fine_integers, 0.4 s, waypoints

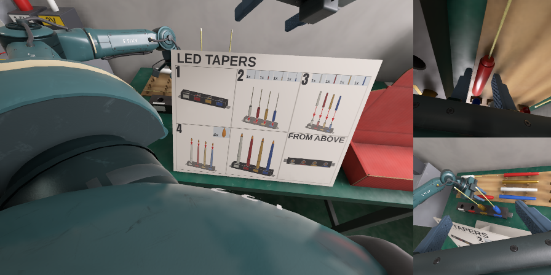R 422 241 321, 17 75 -64, 88 -41 -25, 110. L 430 478 22, 27 -33 -91, 77 63 0, 34. Base. Head 46 52. Camera 82 54 431, 43 45 -78, 72 -70 0
42196,24114,32085,-20879,-11626,-7381,11000,42991,47795,2247,11713,24727,-2589,3437,0,0,0,8007,9003

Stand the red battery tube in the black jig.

42199,24112,32085,-20879,-11625,-7381,11000,42974,47807,2272,11715,24734,-2585,146,-1,1,0,8003,9001
